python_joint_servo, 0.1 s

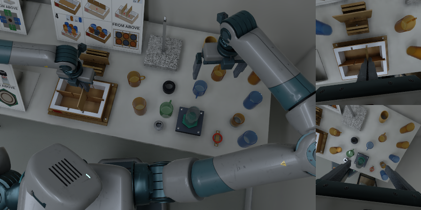R joints -1 127 17 114 130 -88 29, 415 -438 330, 0 0 -100, 0 -100 0, 128. L joints 110 24 -105 120 -77 75 -103, 479 53 111, 0 0 -100, -25 -97 0, 3. Torso joints 604. Base. Camera 35 -215 1150, 32 -3 -95, -5 -100 1
right.servo_j([-0.009, 2.210, 0.294, 1.988, 2.261, -1.532, 0.504])
right.gripper.move(0.128)
left.servo_j([1.917, 0.417, -1.832, 2.088, -1.352, 1.316, -1.794])
left.gripper.move(0.003)
torso.move(0.604)
base.move(0.000, 0.000, 0.000)

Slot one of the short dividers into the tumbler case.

left.servo_j([1.897, 0.416, -1.843, 2.092, -1.378, 1.304, -1.788])
left.gripper.move(0.000)
